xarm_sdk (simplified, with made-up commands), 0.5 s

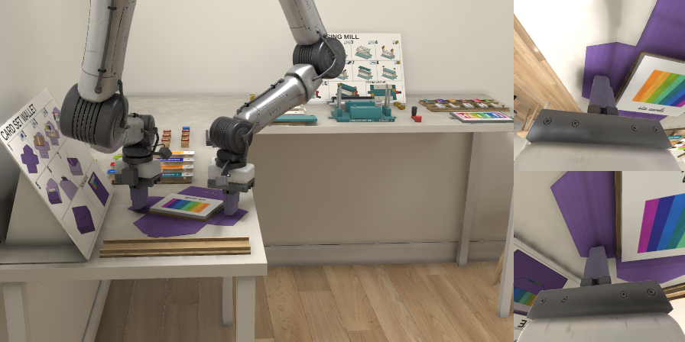R -159 33 822, 0 0 -100, 100 8 0, 0. L 49 95 822, 0 0 -100, -100 -8 0, 0. Base. Camera 707 -1215 1384, -39 87 -31, 91 42 1
right.set_servo_cartesian([-159.1, 33.3, 822.0, 180.0, 0.1, 94.5])
right.set_gripper_position(0)
left.set_servo_cartesian([48.9, 94.6, 822.1, -180.0, 0.0, -85.5])
left.set_gripper_position(0)
base.move(0.0, 0.0, 0.0)

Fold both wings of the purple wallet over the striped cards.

right.set_servo_cartesian([-202.6, 26.9, 831.8, 181.9, 0.0, 94.6])
left.set_servo_cartesian([89.2, 94.8, 831.9, -178.5, -0.1, -85.5])
left.set_gripper_position(1)
base.move(0.1, -0.1, 0.0)
